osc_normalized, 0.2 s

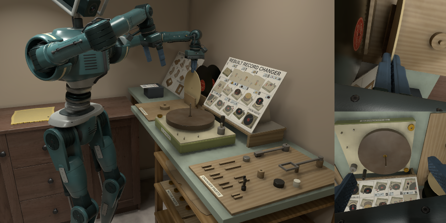R 367 86 367, 15 23 -96, -84 54 -1, 110. L 376 574 233, -2 -3 -100, -70 -72 3, 2. Base. Camera 918 -1005 583, -39 85 -35, 91 42 1

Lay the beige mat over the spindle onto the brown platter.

[0.000, 0.000, 0.000, 0.000, 0.000, 0.000, -1.00, 0.005, -0.001, 0.143, -0.004, 0.003, 0.000, 1.00, 0.000, 0.000, 0.000]
